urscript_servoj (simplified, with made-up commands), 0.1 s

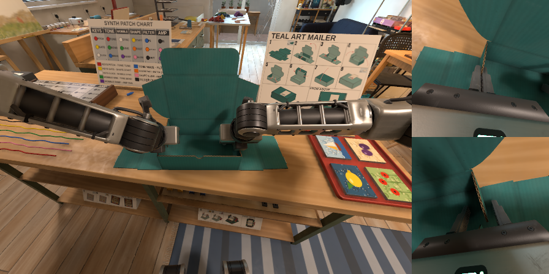R joints 82 38 -97 115 48 -78 86, 477 -118 19, 51 -2 -86, -4 -100 0, 50. L joints 107 30 -127 121 38 -65 110, 486 107 47, 70 -2 -71, -3 -100 0, 2. Torso joints 345. Base. Head -3 45. Camera 121 -4 401, 71 -4 -71, -5 -100 0
right: servoj([1.4318, 0.6579, -1.6941, 2.0072, 0.8421, -1.3670, 1.5022])
right: rq_move(139)
left: servoj([1.8688, 0.5205, -2.2104, 2.1167, 0.6707, -1.1332, 1.9212])
left: rq_move(250)
set_torso([0.345])
set_base([0.000, 0.000, 0.0000])
set_head([-0.0526, 0.7843])

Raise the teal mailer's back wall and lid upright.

right: servoj([1.4071, 0.6562, -1.7111, 2.0022, 0.8010, -1.3516, 1.5163])
right: rq_move(198)
left: servoj([1.8636, 0.5150, -2.2144, 2.1027, 0.6816, -1.1287, 1.9143])
left: rq_move(255)
